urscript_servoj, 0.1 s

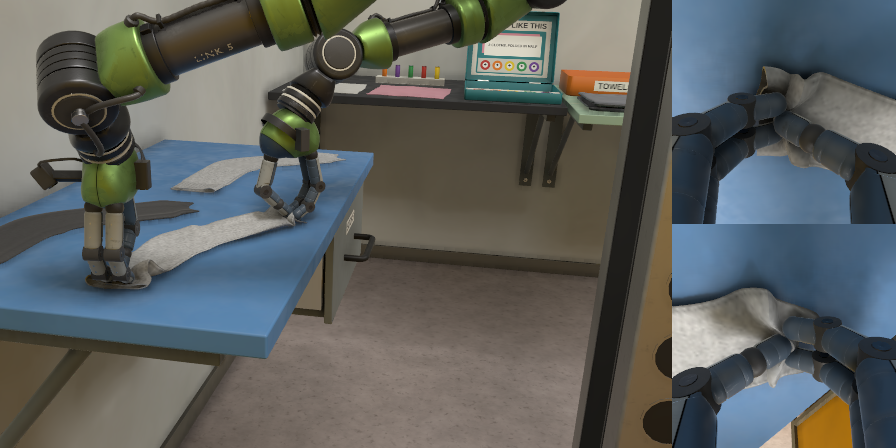R joints -28 -7 82 15 -37 157, 412 -23 813, 0 0 -100, -73 -68 0, 0, tips 0 -4 138, 12 8 142, -12 6 142. L joints 12 19 51 41 -77 73, 545 252 814, 0 0 -100, 13 -99 0, 0, tips 0 2 137, 12 -7 142, -12 -7 142. Torso joints 795. Base. Camera 175 938 1127, 16 -93 -32, -98 -18 3
servoj([-0.4943, -0.1185, 1.4322, 0.2651, -0.6467, 2.7322]) # right
rq_move(255) # right
set_thumb([0.000, -0.004, 0.138]) # right
set_index([0.012, 0.008, 0.142]) # right
set_middle([-0.012, 0.006, 0.142]) # right
servoj([0.2169, 0.3285, 0.8816, 0.7148, -1.3453, 1.2716]) # left
rq_move(255) # left
set_thumb([0.000, 0.002, 0.137]) # left
set_index([0.012, -0.007, 0.142]) # left
set_middle([-0.012, -0.007, 0.142]) # left
set_torso([0.795])
set_base([0.000, 0.000, 0.0000])

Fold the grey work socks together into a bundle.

servoj([-0.4979, -0.1046, 1.4123, 0.2633, -0.6405, 2.7347]) # right
set_thumb([0.000, 0.013, 0.129]) # right
set_index([0.012, -0.009, 0.135]) # right
set_middle([-0.012, -0.008, 0.136]) # right
servoj([0.2066, 0.3306, 0.8675, 0.7190, -1.3297, 1.2710]) # left
set_thumb([0.000, -0.013, 0.129]) # left
set_index([0.012, 0.009, 0.135]) # left
set_middle([-0.012, 0.009, 0.135]) # left
